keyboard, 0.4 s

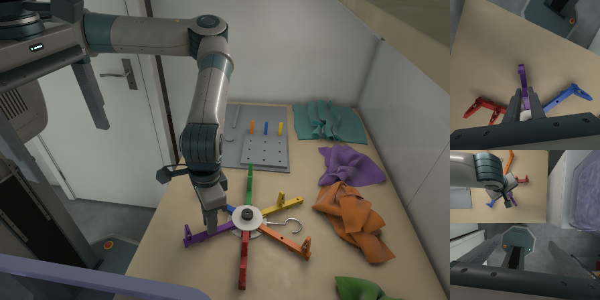R -252 234 321, 0 100 0, -32 0 -95, 128. L -52 542 384, 0 100 0, -38 0 93, 19. Base. Camera 592, -2 62 79, 100 3 0

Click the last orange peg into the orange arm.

L> r6 w1 z11
